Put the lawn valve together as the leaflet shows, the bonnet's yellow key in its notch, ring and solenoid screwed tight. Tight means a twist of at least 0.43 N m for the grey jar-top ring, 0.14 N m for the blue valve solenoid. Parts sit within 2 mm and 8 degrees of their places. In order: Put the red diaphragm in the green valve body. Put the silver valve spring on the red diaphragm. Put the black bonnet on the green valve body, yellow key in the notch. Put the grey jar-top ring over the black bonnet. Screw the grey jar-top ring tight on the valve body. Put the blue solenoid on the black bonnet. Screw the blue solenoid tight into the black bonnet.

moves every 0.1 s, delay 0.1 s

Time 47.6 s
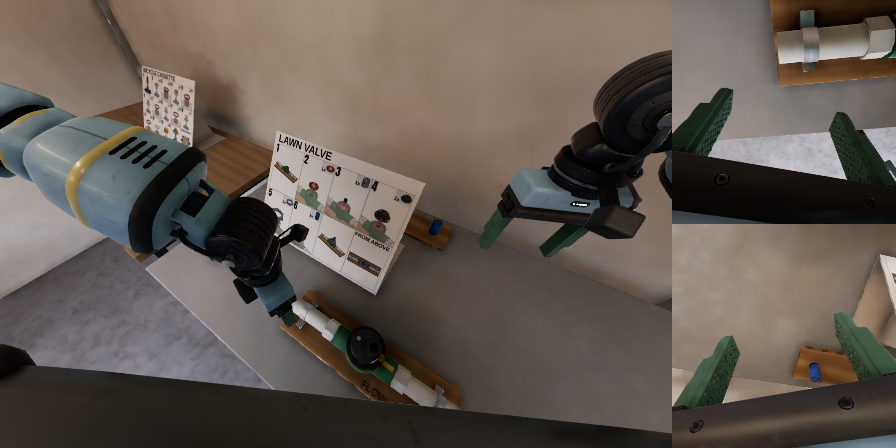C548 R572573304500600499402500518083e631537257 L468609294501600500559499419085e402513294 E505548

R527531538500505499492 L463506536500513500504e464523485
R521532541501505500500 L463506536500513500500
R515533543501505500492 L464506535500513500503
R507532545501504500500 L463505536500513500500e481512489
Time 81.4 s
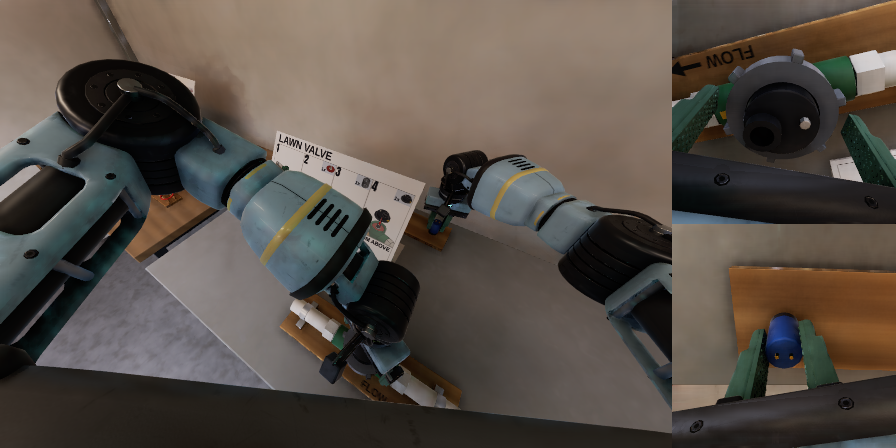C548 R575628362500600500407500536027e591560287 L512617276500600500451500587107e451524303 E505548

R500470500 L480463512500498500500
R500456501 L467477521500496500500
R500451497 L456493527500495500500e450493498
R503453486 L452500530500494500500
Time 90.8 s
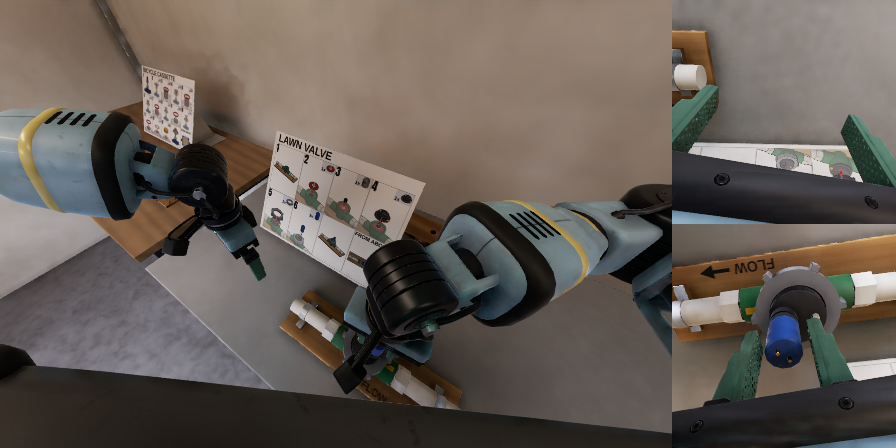C548 R516604275500600500404500529040e592549289 L450603314500600500430500572107e384520285 E505548

R500500500500446500500
R500499500500446500500
R500500500499445500500
R500500500499445500500e500495500
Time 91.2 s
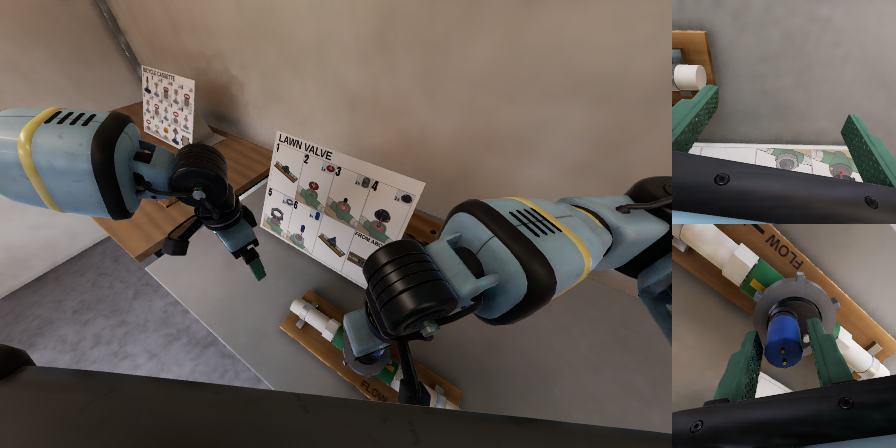C548 R516604275500600500409500459040e592546289 L450603314500600500430500572107e384520285 E505548

R500500500500445501500
R500500500500445501500
R500500500500449500500
R500500500500469500500
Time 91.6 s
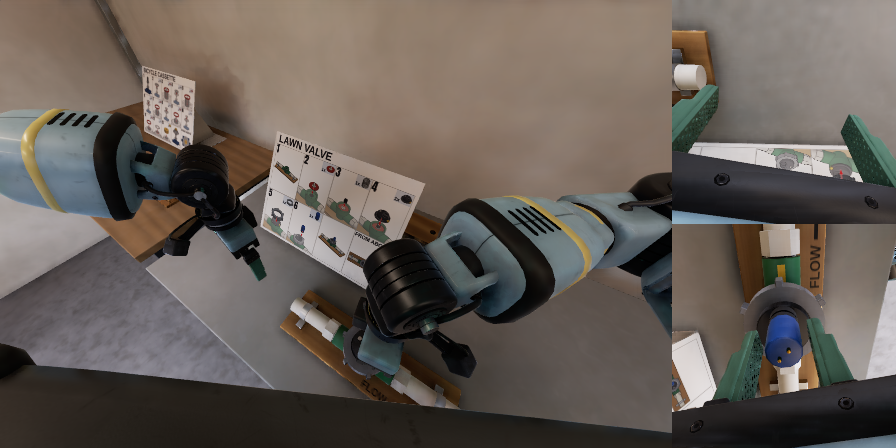C548 R516605275500600500478500402040e592545289 L450603314500600500430500572107e384520286 E505548

R500500500500489500500
hold
hold
R500500500500500500460
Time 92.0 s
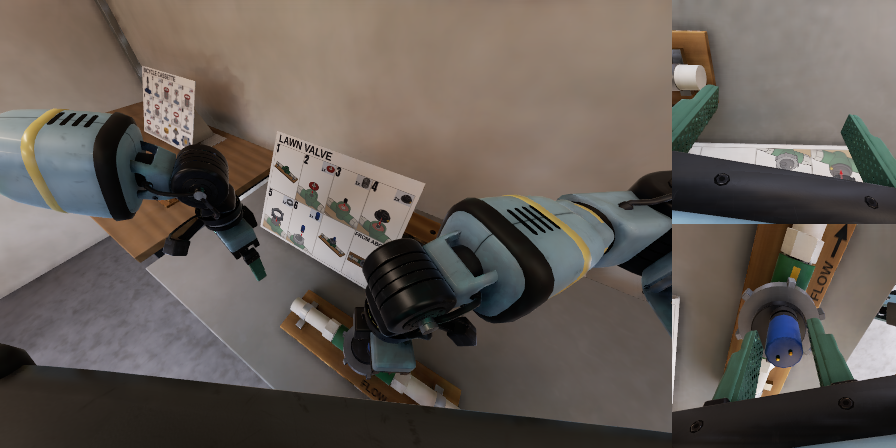C548 R516605275500600500497500400040e592545289 L450603314500600500430500572107e384520286 E505548

hold
hold
hold
R500500500500504500500
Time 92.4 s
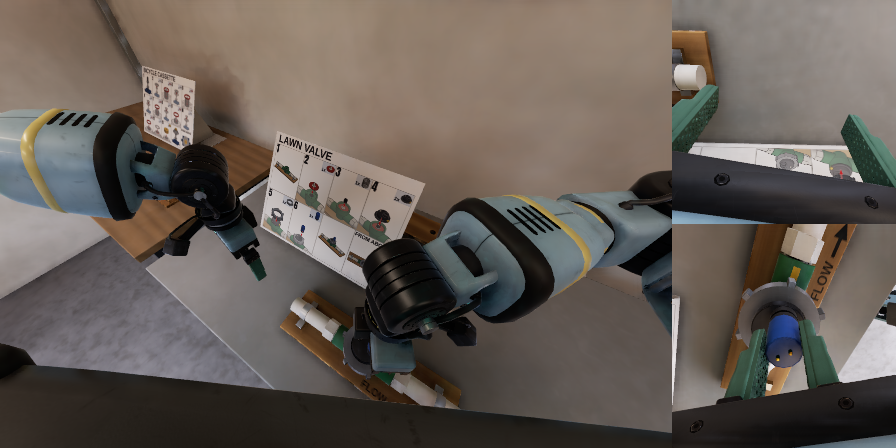C548 R516605275500600500497500400027e592545289 L450603314500600500430500572107e384520286 E505548

R500500500500523500500e500498500
R500500500500543500500
R500500500500553500500
R500500500500554500500
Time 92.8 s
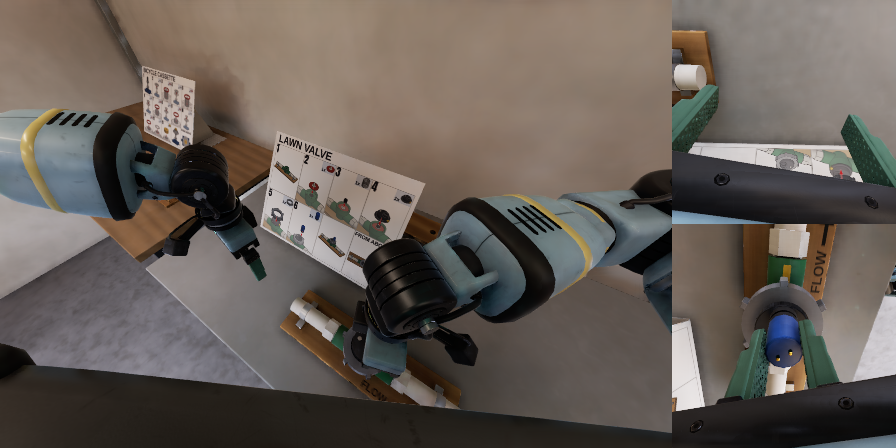C548 R516605275500600500464500407027e592545289 L450603314500600500430500572107e384520286 E505548

R500500500500554499500e500502501
R500500500500555499500
R500500500500555499500
R500500500500554499500
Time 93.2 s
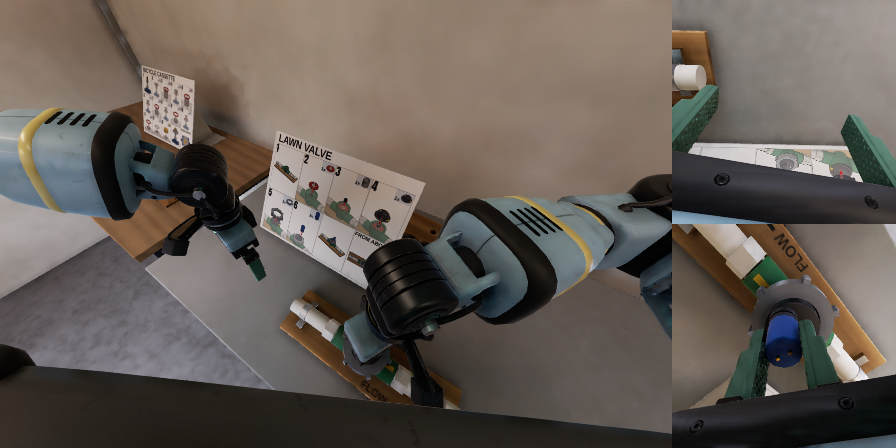C548 R516604275500600500407500463027e592546289 L450603314500600500430500572107e384520285 E505548

R500500500500555499500
R500500500499555499500e500503500
R500500500499555499500
R500500500500554499500
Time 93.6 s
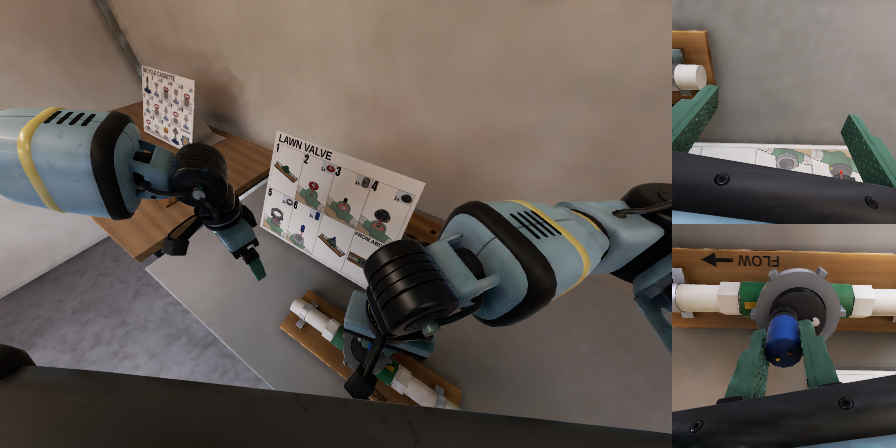C548 R516604275500600500410500543027e592549289 L450602314500600500430500572107e384520285 E505548

R500500500499554499500
R500500500499555499500e500502500
R500500500499555499500
R500500500499555499500
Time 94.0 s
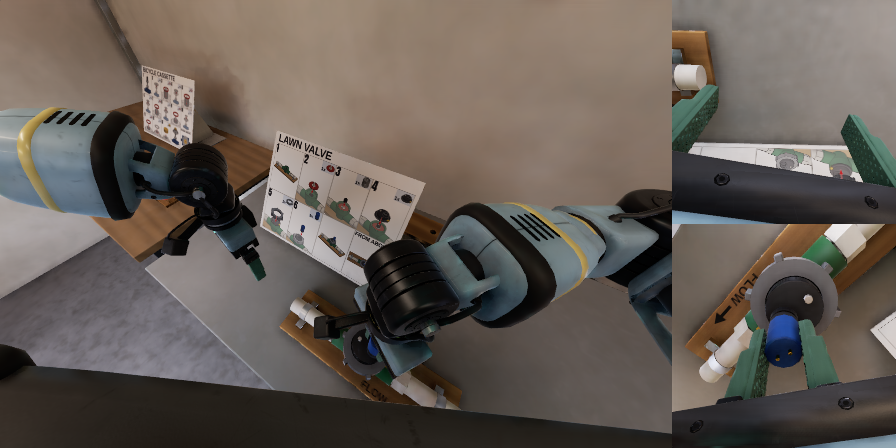C548 R516604275500600500469499595027e592551289 L450602314500600500430500572107e384520285 E505548

R500500500499555499500
R500501500499554499500
R500501500499554499500
R500501500499555500500e499505499
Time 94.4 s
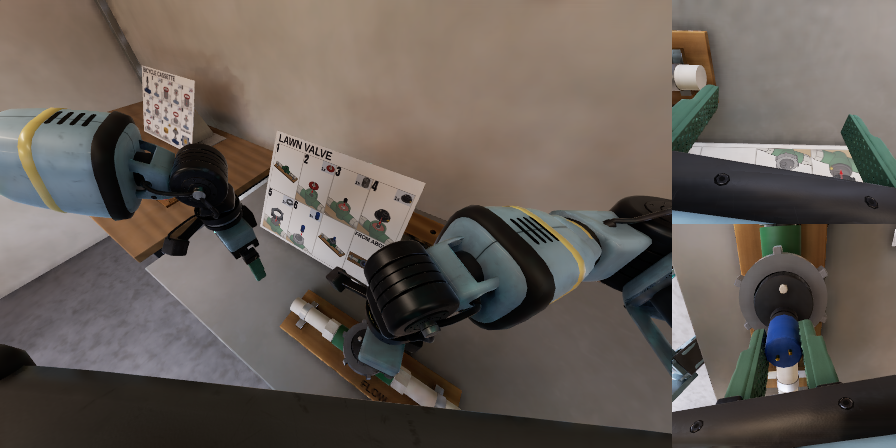C548 R516604275500600501558499582027e592554288 L450603314500600500430500572107e384520285 E505548

R500501500499555500500
R500501500499554500500
R500501500499555500500
R500501500499555500500e499507498
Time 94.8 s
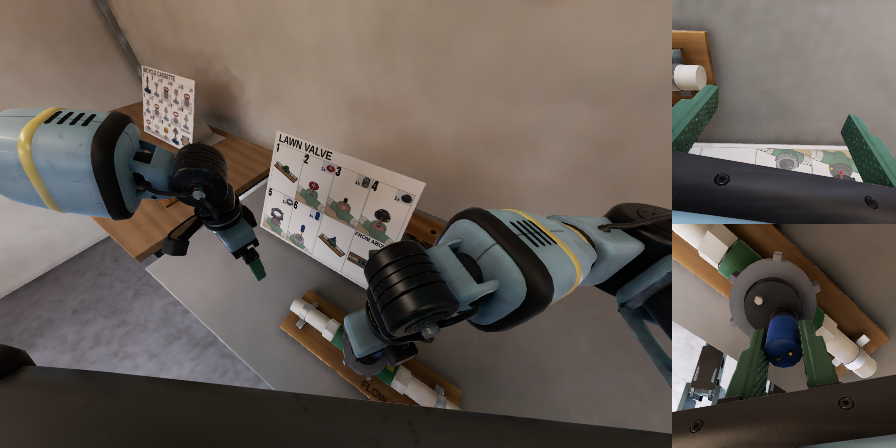C548 R516604275500600501597500524027e592556288 L450603314500600500430500572107e384520285 E505548

R500501500499555500500
R500501500499554500500
R500501500499554500500e500506499
R500501500499551500500
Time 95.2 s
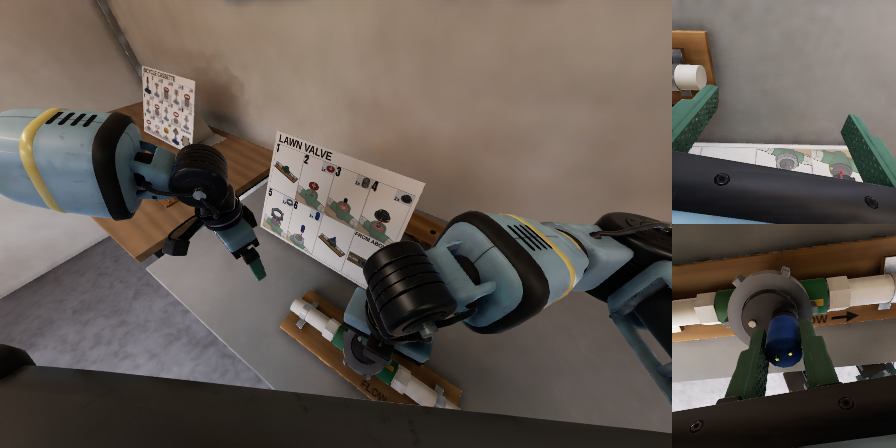C548 R516605275500600501583500445027e592560287 L450603314500600500430500572107e384520286 E505548

R500501500499532500500
R500501500499511500500
hold
hold
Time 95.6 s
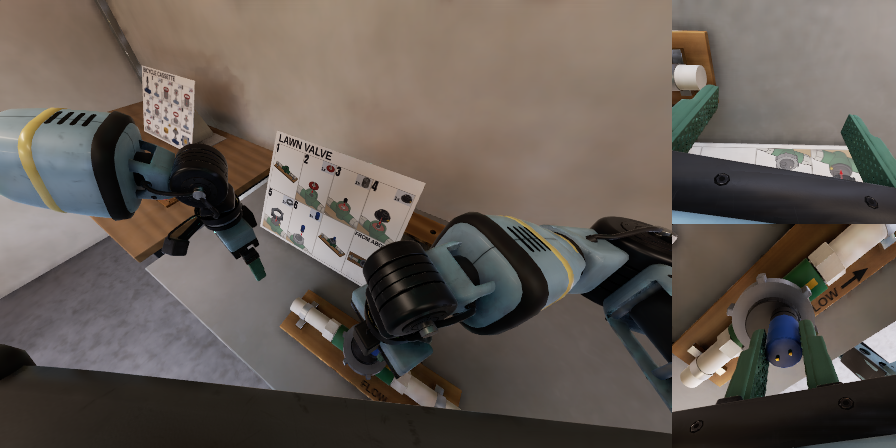C548 R516605275501600501547500412027e591561287 L450603314500600500430500572107e384520286 E505548

R500501500499500500514
hold
hold
hold
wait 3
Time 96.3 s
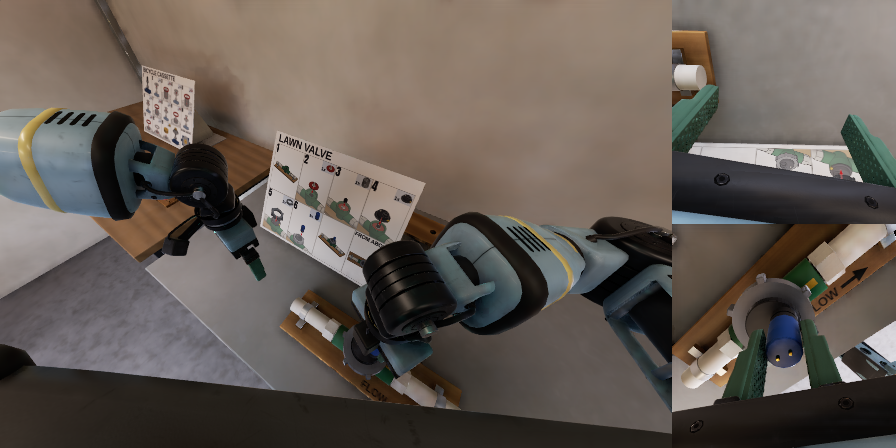C548 R516605275501600500547500412041e591561287 L450603314500600500430500572107e384520285 E505548

hold
R500499500500496500500
R500499500500477501500
R500500500500456501500
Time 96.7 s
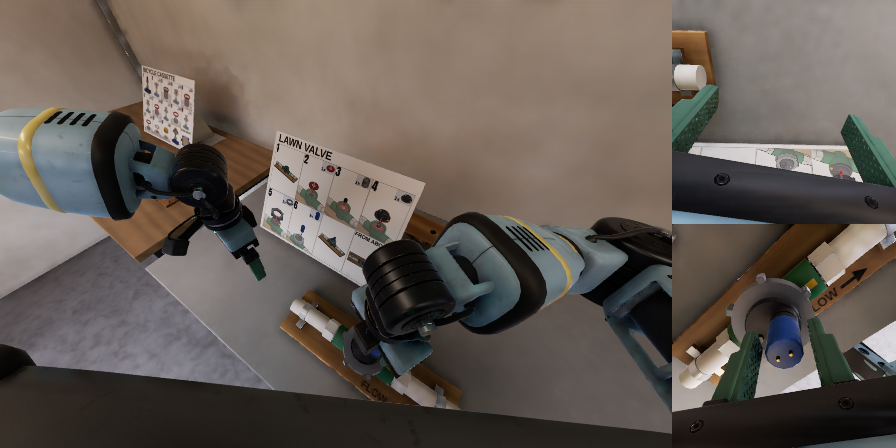C548 R516605275501600500549500413041e591561287 L450603314500600500430500572107e384520285 E505548

R500500500500447500500
R500500500500446500500e500490502
R499500500500446501500
R500500500500446501500
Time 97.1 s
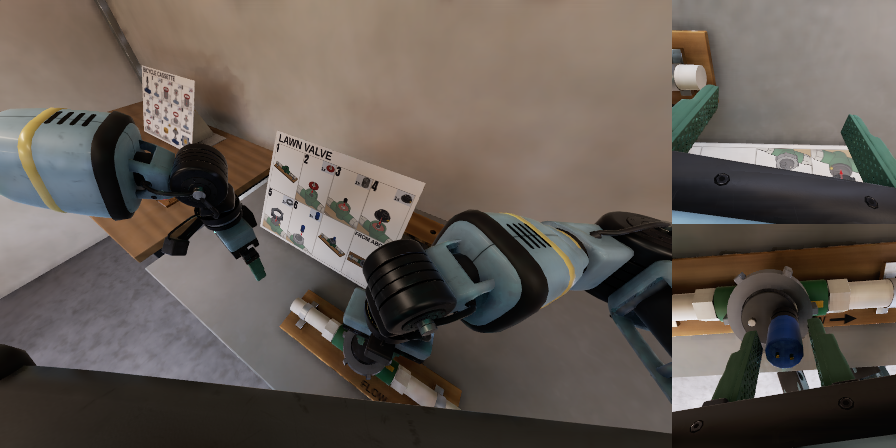C548 R516605275500600500595500468041e592558288 L450603314500600500430500572107e384520285 E505548

R500500499500445500500
R500500500500445500500
R500500500500445501500e501491501
R500500500500445501500
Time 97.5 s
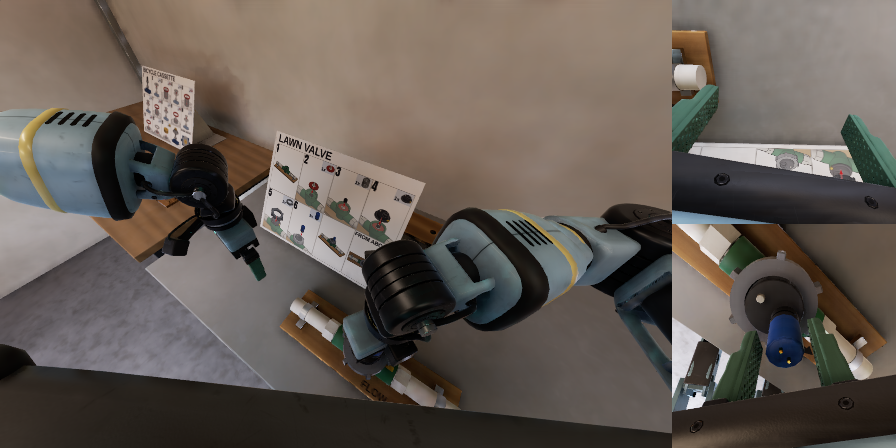C548 R516605275500600500588500547041e592556288 L450603314500600500430500572107e384520285 E505548

R500500500500445500500
R500500500500445500500
R500500500500446501500
R500500500500446501500
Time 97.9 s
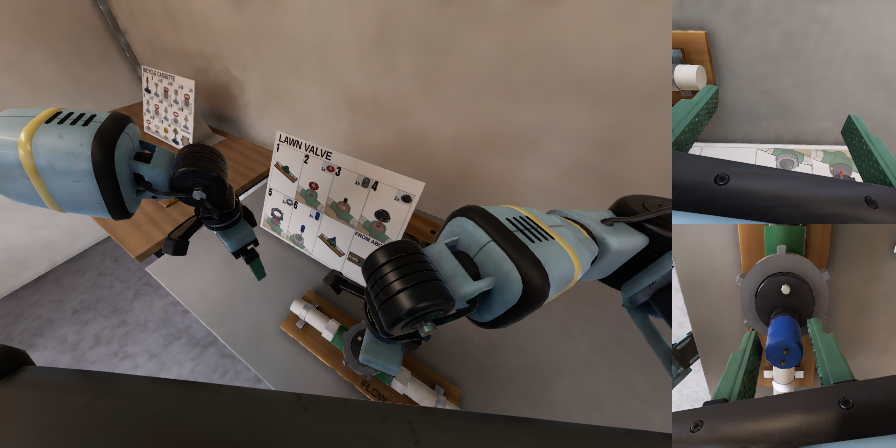C548 R516605275501600500525500597041e592553289 L450603314500600500430500572107e384520285 E505548

R500500500500445500500e500492501
R500500500500445500500
R500500500500445500500
R501500500500446501500
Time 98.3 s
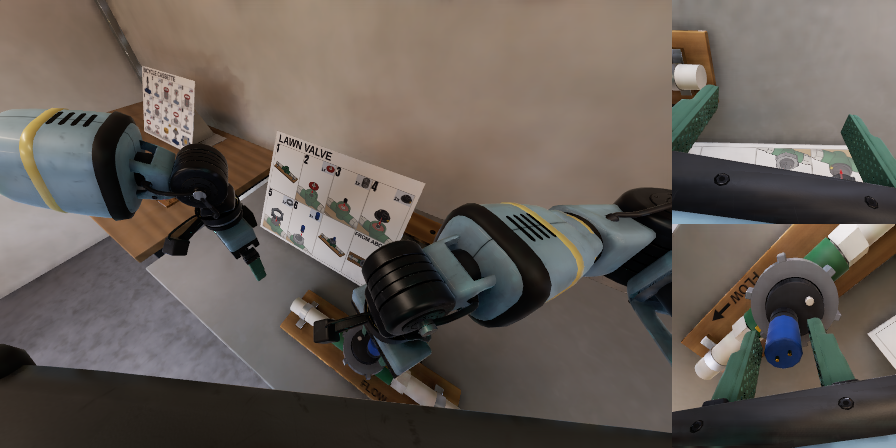C548 R516605275500600500446500584041e592550289 L450603314500600500430500572107e384520286 E505548

R500499500500445501500
R500500500500445500500e499493501
R500500500500446500500
R500500500500446500500
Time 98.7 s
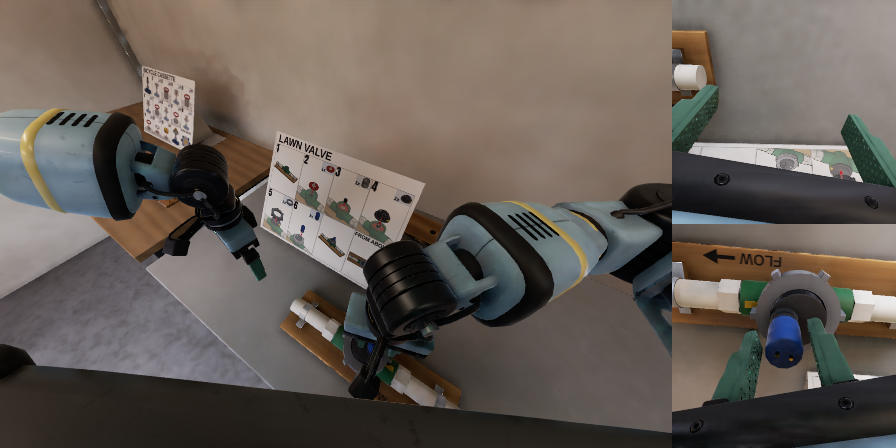C548 R516605275500600500400500508041e592548289 L450603314500600500430500572107e384520286 E505548

R500500500500445500500
R500500500500445500500
R500500500500445500500e500493501
R500500500500445500500
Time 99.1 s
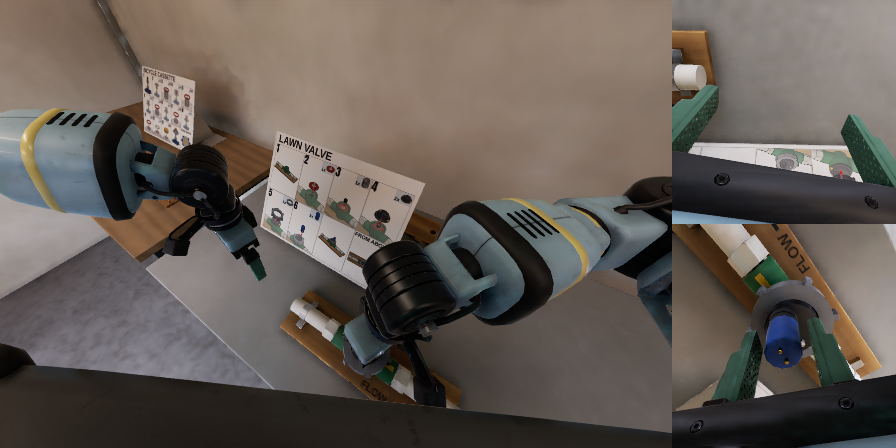C548 R516605275500600500420500440041e592547289 L450603314500600500430500572107e384520286 E505548

R500500500499446501500
R500500500499450500500
R500500500500468500500
R500500500501488500500
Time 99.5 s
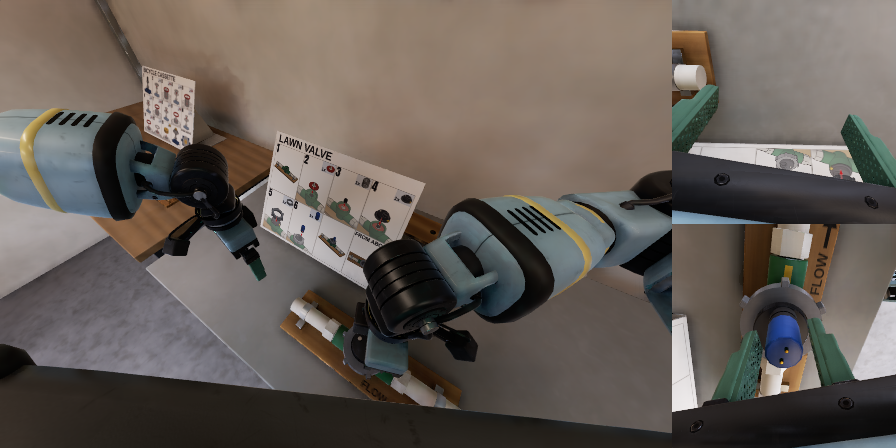C548 R516605275500600499487500401041e592545289 L450603314500600500430500572107e384520286 E505548

hold
hold
R500499500500500500460
hold
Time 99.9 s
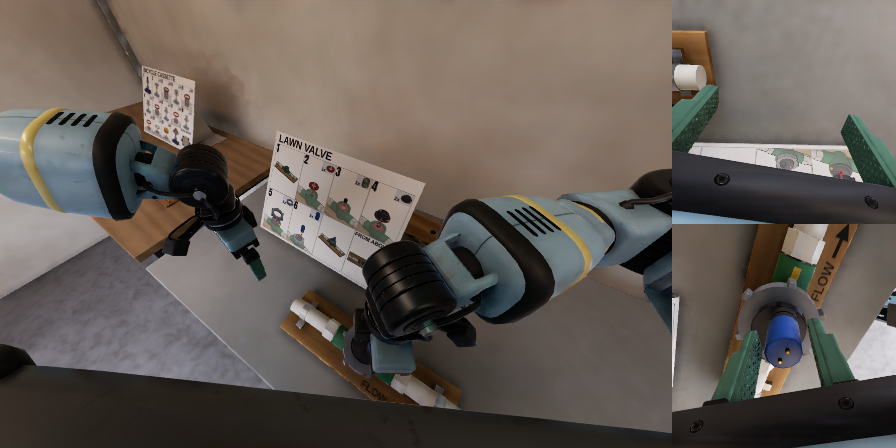C548 R516605275500600500497500400041e591544289 L450603314500600500430500572107e384520286 E505548

R500500500
hold
R500501500499504500500
R500501500499523500500
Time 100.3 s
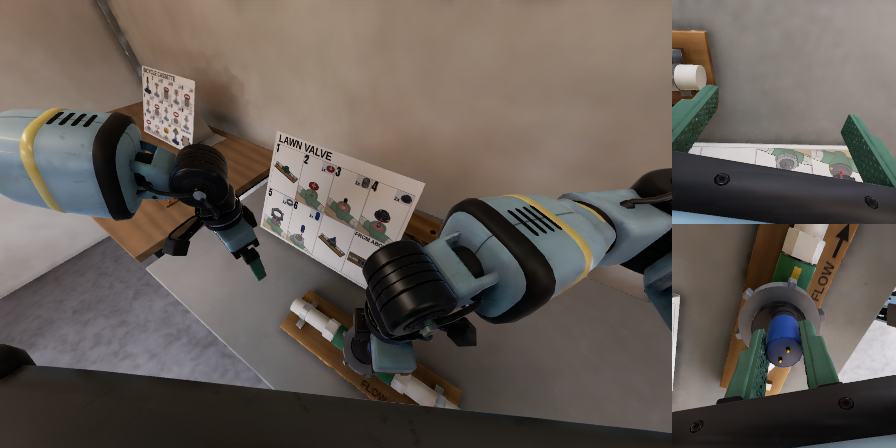C548 R516605275500600500498500400027e591544289 L450603314500600500430500572107e384520286 E505548

R500501500500544500500e500501500
R500501500500553500500
R500501500500555500500
R500501500500555500500
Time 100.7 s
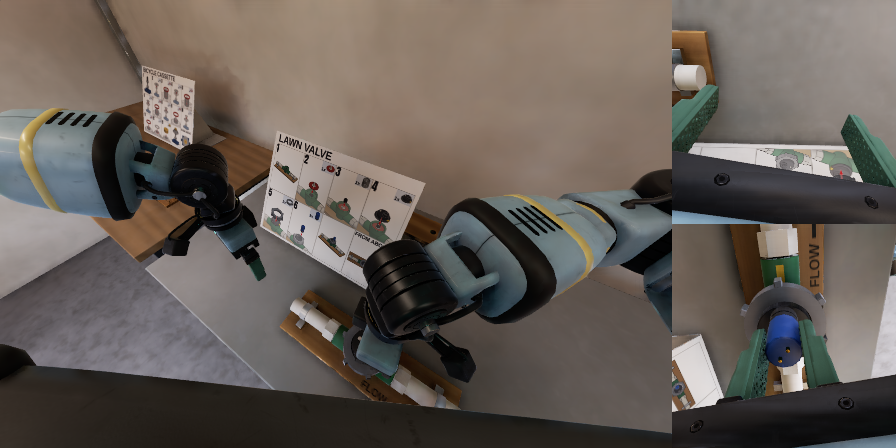C548 R516605275500600500447500415027e592545289 L450603314500600500430500572107e384520285 E505548

R500501500499555500500e500505499
R500501500499555499500
R500501500500555499500
R500501500500555499500
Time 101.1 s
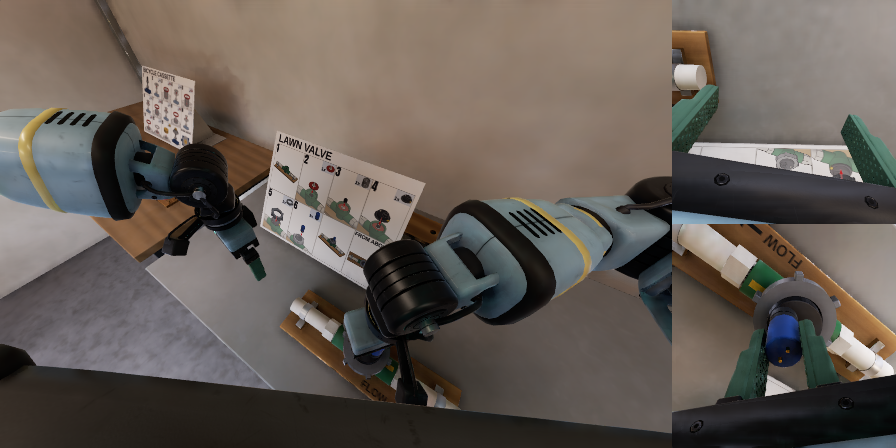C548 R516605275500600500402500482027e592547289 L450603314500600500430500572107e384520286 E505548

R500501500499555499500e500503500
R500501500499555499500
R500501500499555499500
R500501500499555499500
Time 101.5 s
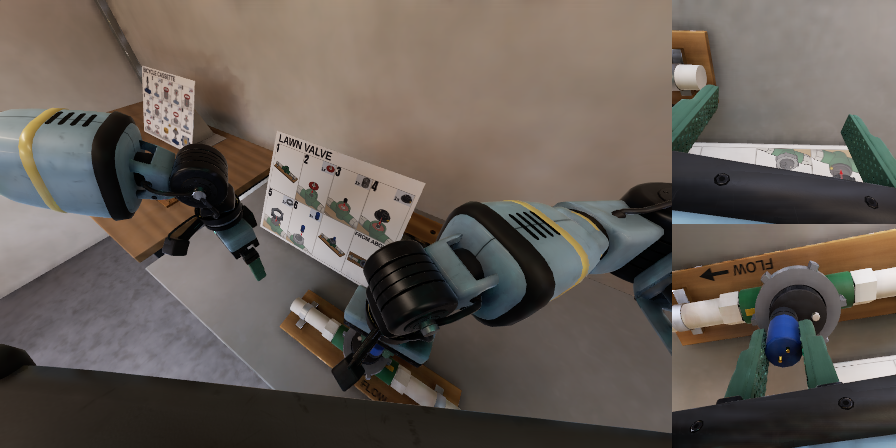C548 R516605275500600500420500560027e592549289 L450603314500600500430500572107e384520286 E505548

R500501500499555499500
R500501500499555499500e499504500
R500501500499555499500
R500501500499555500500
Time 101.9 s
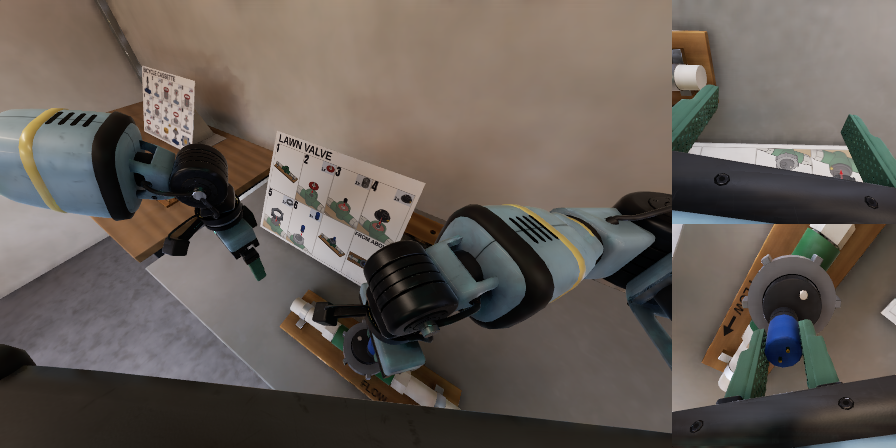C548 R516605275500600501500499600027e592552289 L450603314500600500430500572107e384520286 E505548

R500501500499554500500
R500501500499555499500e499504500
R500501500499555500500
R500501500499555500500
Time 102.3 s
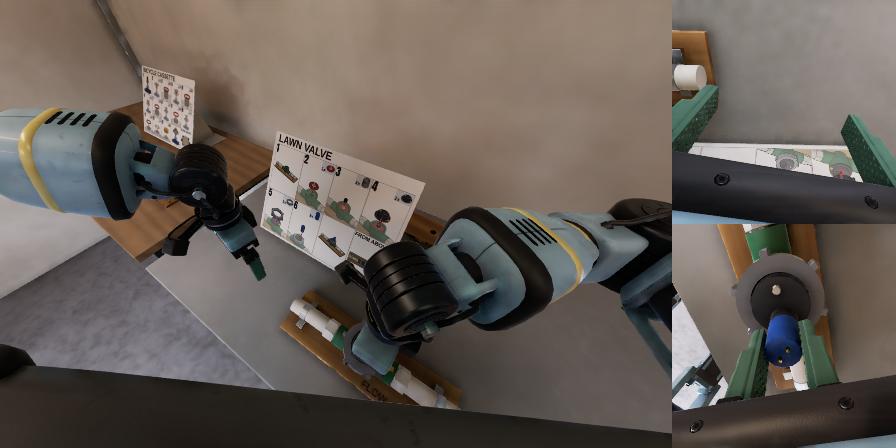C548 R516605275500600501566499575027e592554288 L450603314500600500430500572107e384520286 E505548

R500501500499555500500
R500501500499554500500
R499501500499554500500e500506499
R499501500499555500500
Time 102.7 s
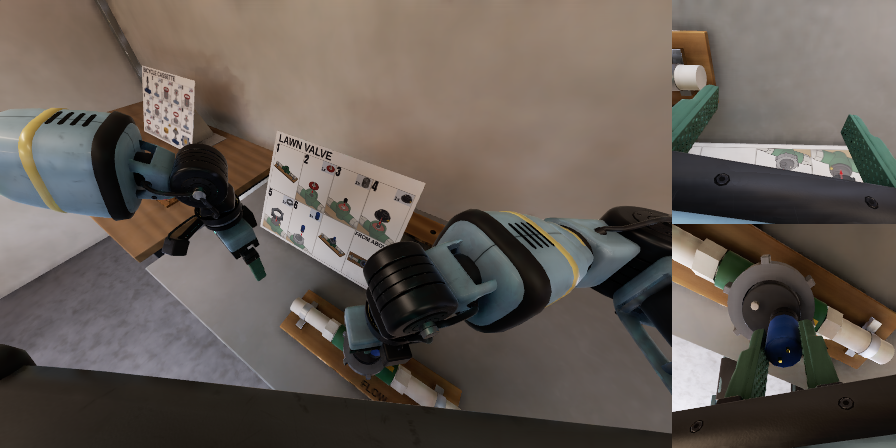C548 R516605275500600501600500493027e592558288 L450603314500600500430500572107e384520285 E505548

R500501500499555500500
R500501500499555500500
R500501500499551500500
R500501500499532500500e500503499
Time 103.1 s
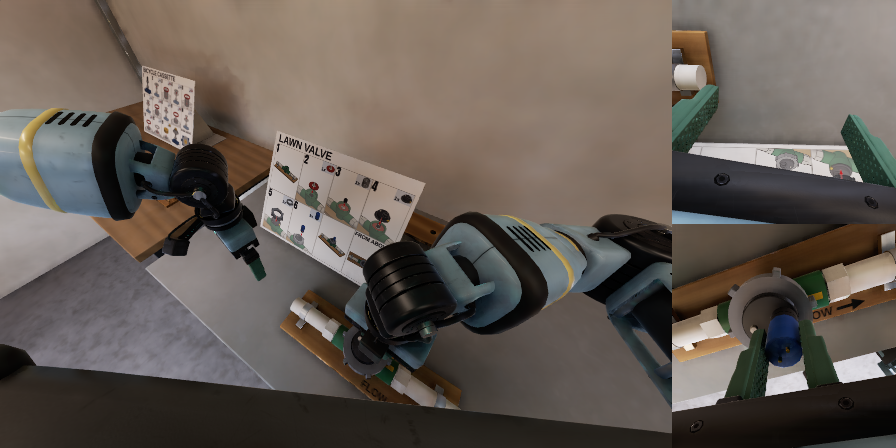C548 R516605275501600501570500429027e592560287 L450603314500600500430500572107e384520286 E505548

hold
R500501500499502500500
hold
hold
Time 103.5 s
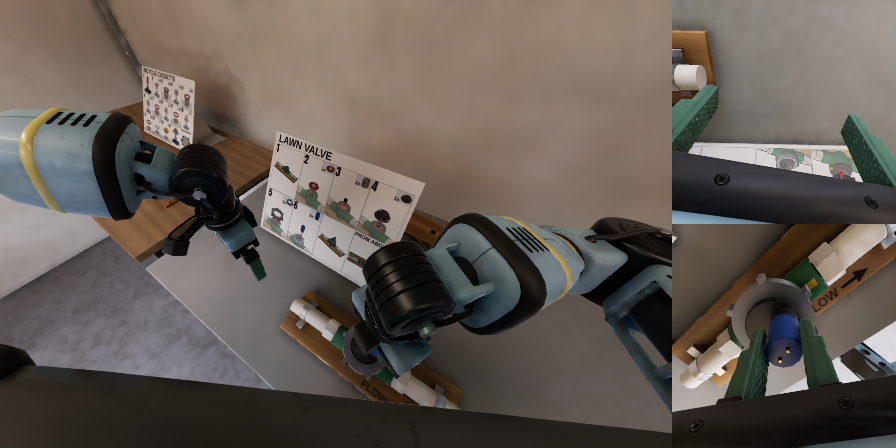C548 R516605275501600500547500412027e591561287 L450603314500600500430500572107e384520286 E505548

R500501500499500500515
R500501500499499500513
hold
hold
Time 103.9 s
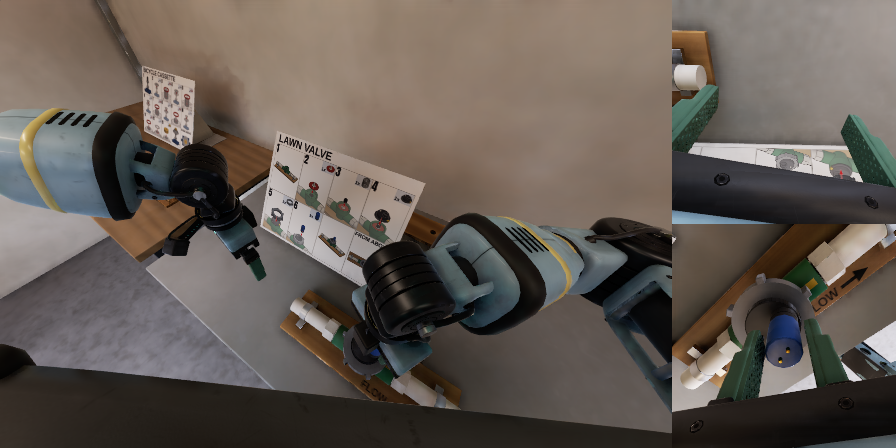C548 R516605275501600500547500412040e591561287 L450603314500600500430500572107e384520286 E505548

R500500500500497501500
R500500500500479501500
R500500500500460500500
R500500500500451500500
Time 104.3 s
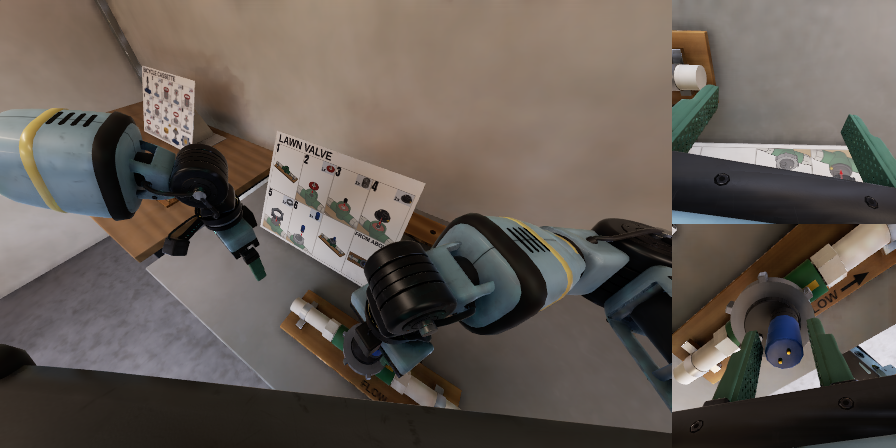C548 R516605275500600500559500419040e592561287 L450603314500600500430500572107e384520286 E505548

R499500500500449500500
R500500500500449501500
R500499500500450501500e501490502
R500499500500450500500
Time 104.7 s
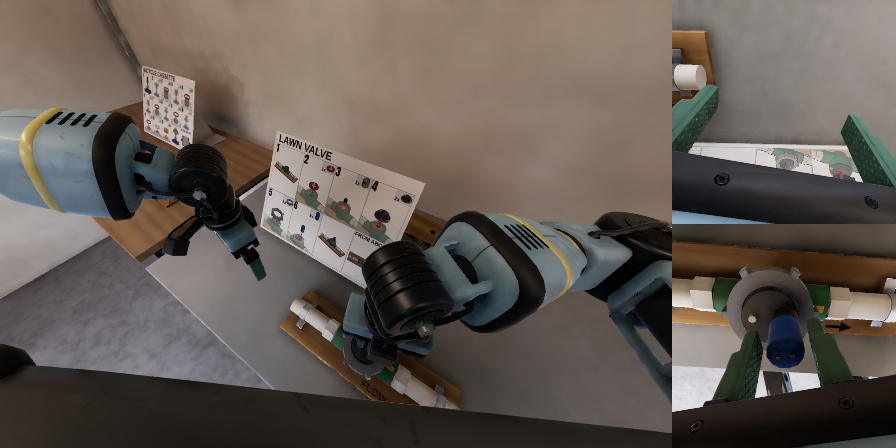C548 R516605275500600500598500481040e592559288 L450603314500600500430500572107e384520285 E505548

R500500500500449500500
R500500500500449501500
R500500500500449501500
R500500500500450500500e500492501
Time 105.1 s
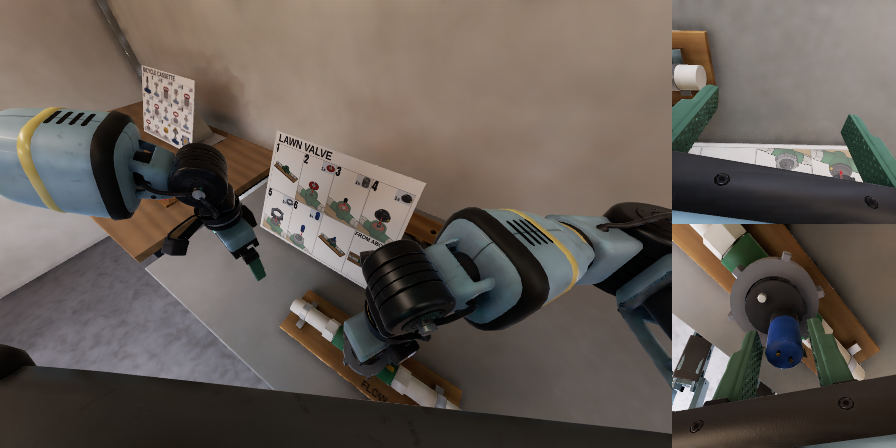C548 R516605275500600500584500554040e592555288 L450602314500600500430500572107e384520285 E505548

R500500500500450500500
R500500500500449501500
R500501499500449501500
R500500500500450500500
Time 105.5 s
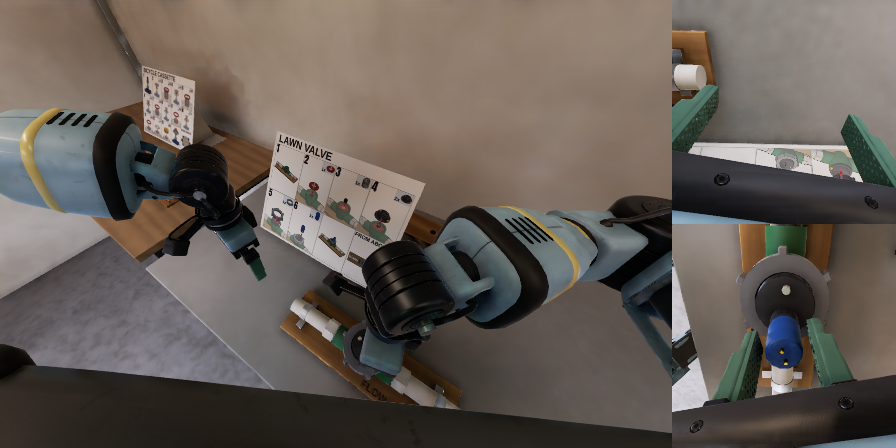C548 R516605275500600500515500599040e592553289 L450603314500600500430500572107e384520286 E505548

R500499500500450500500e500491502
R500499500500449501500
R500500500500449501500
R500500500500450500500
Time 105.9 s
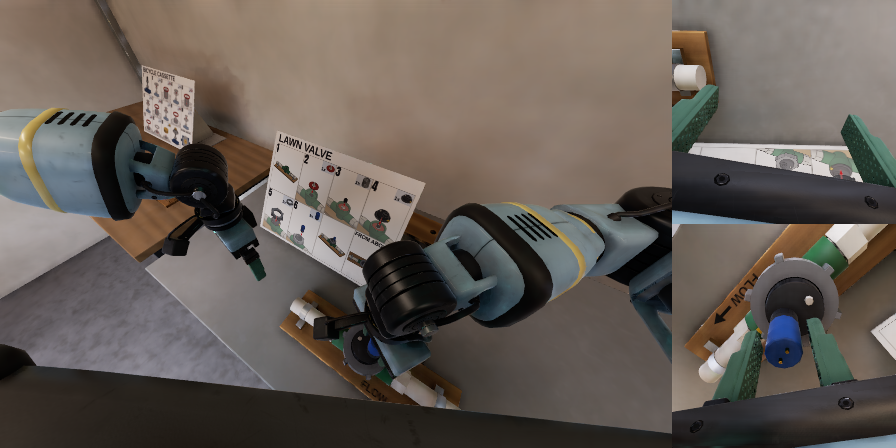C548 R516605275500600500442500582040e592550289 L450603314500600500430500572107e384520285 E505548

R500500500500450500500
R500500500500449500500
R500500500500452500500e500492501
R500500500500470500500
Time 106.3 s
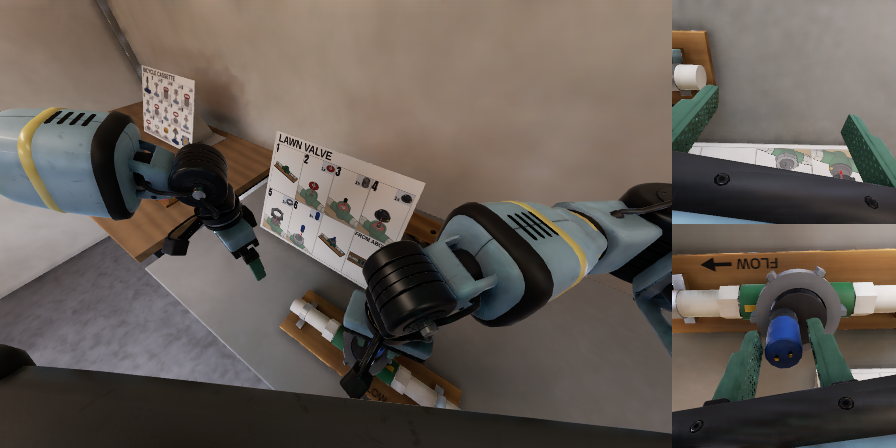C548 R516605275500600500402500520040e592547289 L450603314500600500430500572107e384520285 E505548

hold
hold
hold
R500500500500500500460
